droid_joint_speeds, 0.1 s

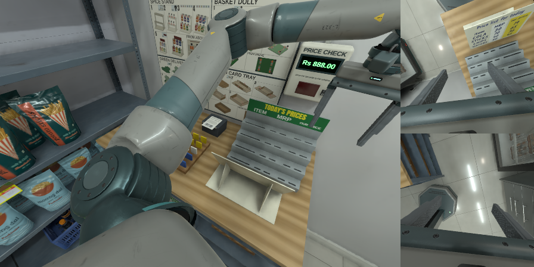R joints -14 130 20 119 -55 74 -144, 457 -392 350, 0 0 -100, 0 -100 0, 128. L joints 113 32 -92 96 -70 98 -101, 593 147 365, 0 0 -100, -24 97 0, 102. Torso joints 765. Base. Head 57 41. Camera 101 70 639, 41 64 -65, 84 -54 0

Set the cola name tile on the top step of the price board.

[-0.02, 0.00, 0.00, 0.01, -0.02, -0.02, 0.01, 0.00, 0.01, 0.49, -0.12, 0.19, -0.09, -0.01, 0.37, 0.27, 0.010, 0.000, 0.000, 0.00, 0.00, 0.00]
